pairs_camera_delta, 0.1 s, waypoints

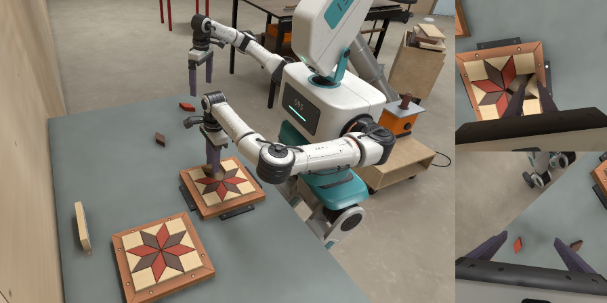R -112 -277 1362, -5 78 62, -41 55 -73, 128. L -53 51 1146, -4 78 62, -44 -57 69, 35. Base. Camera 1657, 4 -79 -62

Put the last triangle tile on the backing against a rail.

R: position x=+1 y=+0 z=+0 | L: position x=+0 y=+4 z=+3 rotation rx=-0.2 ry=+0.1 rz=+0.7 grip=-9 | base forward=+0 left=+0 turn_left=+0.0
